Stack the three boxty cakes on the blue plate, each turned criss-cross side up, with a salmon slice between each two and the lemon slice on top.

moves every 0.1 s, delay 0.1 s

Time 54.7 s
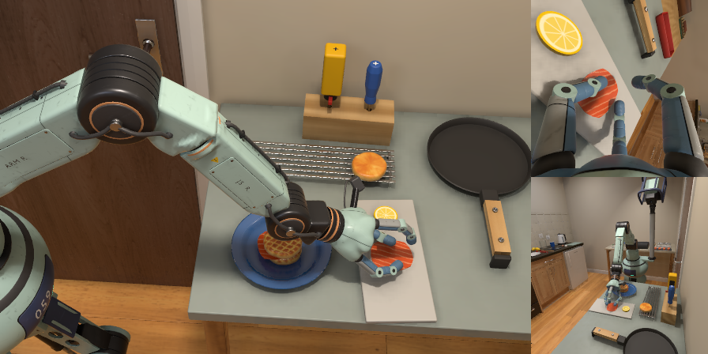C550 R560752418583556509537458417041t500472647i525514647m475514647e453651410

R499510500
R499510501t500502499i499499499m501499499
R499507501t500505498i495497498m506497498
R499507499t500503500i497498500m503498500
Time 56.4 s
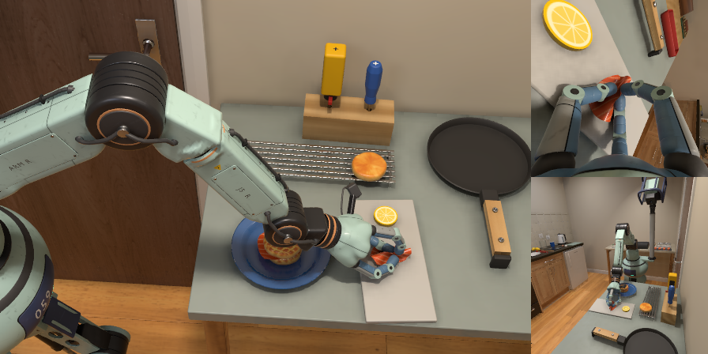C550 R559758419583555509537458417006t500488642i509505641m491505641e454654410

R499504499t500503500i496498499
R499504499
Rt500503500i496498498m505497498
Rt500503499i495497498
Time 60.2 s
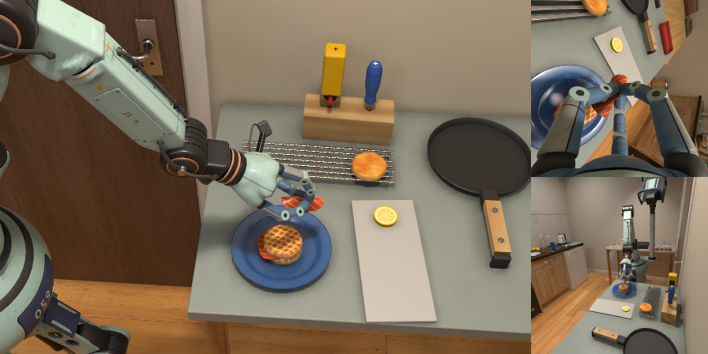C550 R512730430577563509541462417002t500490645i507504644m492505644e417618413

R480515505
R491516503
R498512501500500501500
R500506500
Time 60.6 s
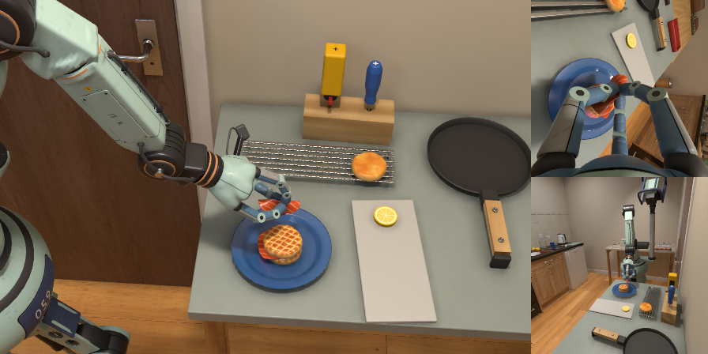C550 R506736431577564509541462417002t500490645i507504644m492505644e418619414

hold
hold
R500505497
R500510494499500501500
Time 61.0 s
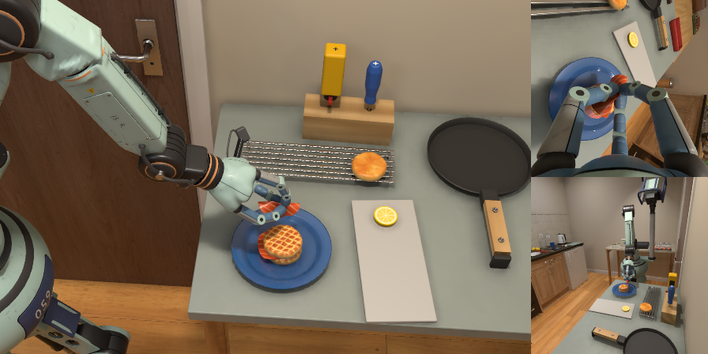C550 R506737431576564509541462417002t500490645i507504644m492505644e420619414

R501514490
R501516488
R501515488
R501513489
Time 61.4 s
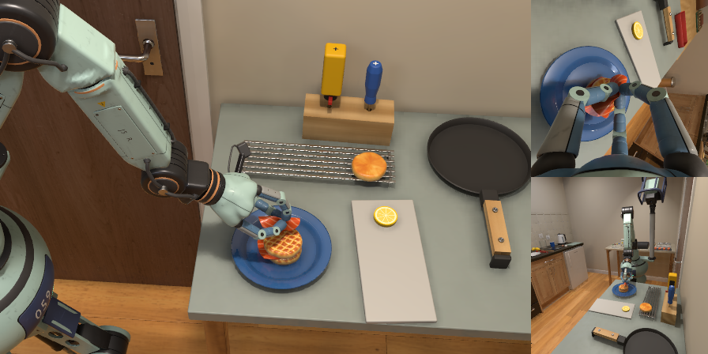C550 R507744426576565508542462417002t500490645i507504644m492505644e426623413

R500511491
R500508493
R501504496
R501501498
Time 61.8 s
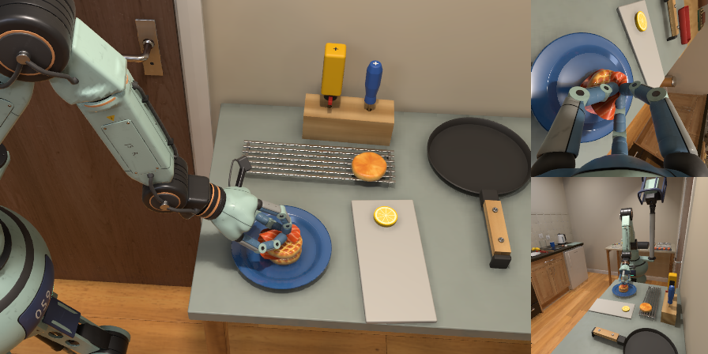C550 R507747423576565508542462417002t500490645i507504644m492505644e429625412

R501499499t500504498i495497497m506496497
R502498500t500496500i504502501m497501500
R502497500t500490502i510506503m491505502
R502497500i510506503m491505502
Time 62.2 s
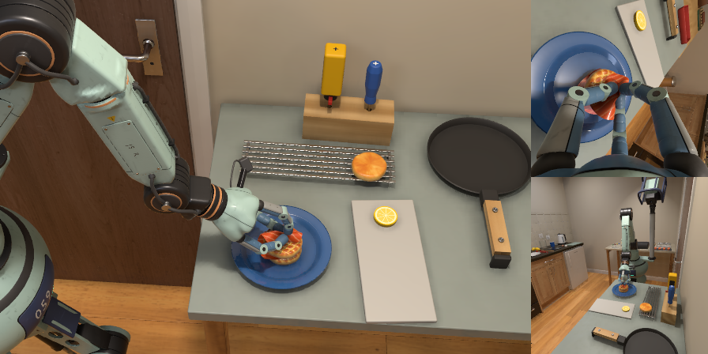C550 R508747423576565508542462417006t500487645i508505644m491505644e429625412

R501496500t500488501i513508502m487507502
R501492500t500494500i507504501m493504501
R501481499t500492500i508505500m492504500
R501472498
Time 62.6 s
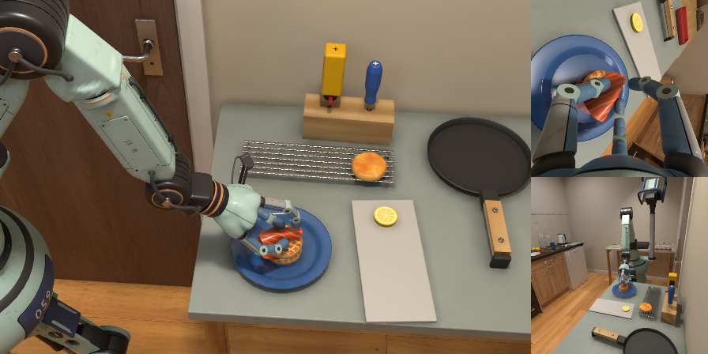C550 R508744423576565508542462417032t500476646i521512647m479512646e427624412

R501472498t500495500i504503500m496503500
R501480499
R501489499
Ri501500500m499500500
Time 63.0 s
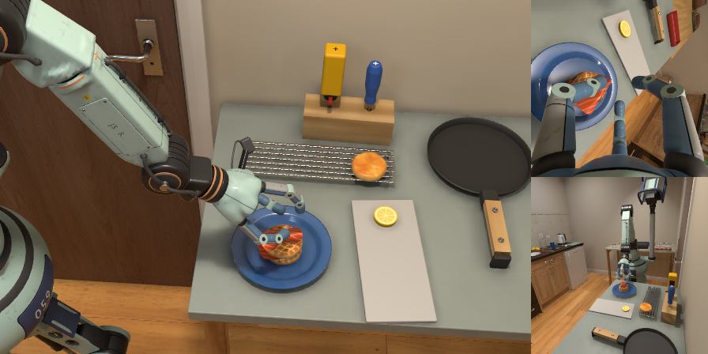C550 R509733422576565508542462417042t500471646i525515647m475515646e417618410

hold
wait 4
B501503500
B505509500
B510517500
